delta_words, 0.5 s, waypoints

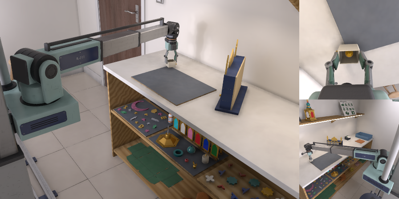R 147 748 1863, 0 100 0, -94 0 -33, 54. Base. Camera 801, 0 49 87, 100 -1 0

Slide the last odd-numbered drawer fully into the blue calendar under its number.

R right 19 up 45 near 44 ccw 19 close 5 B500500500
